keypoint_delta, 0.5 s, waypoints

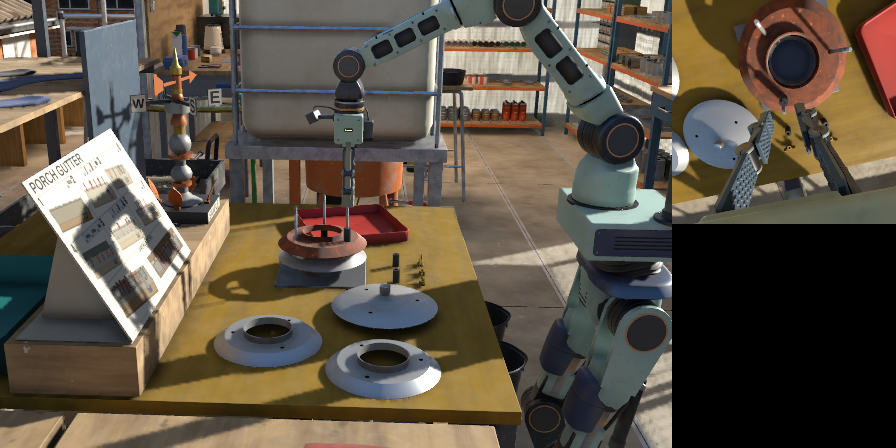R 31 472 1645, 0 100 0, 5 0 100, 33. Base. Camera 1548, 0 31 95, 100 -1 0

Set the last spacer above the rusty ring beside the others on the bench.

R500572500500500504499500495
